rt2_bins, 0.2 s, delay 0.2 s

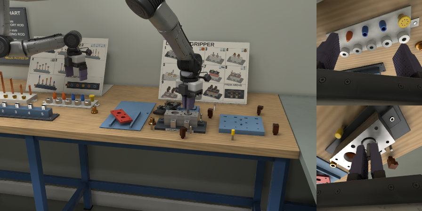R 293 -599 92, 0 0 -100, -1 -100 0, 9. L 200 -11 125, 0 0 -100, 0 -100 0, 94. Base. Camera -745 -1335 573, 71 61 -36, 65 -76 0

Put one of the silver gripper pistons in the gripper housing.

0 128 128 124 128 128 128 255 128 128 128 128 128 128 0 128 128 128
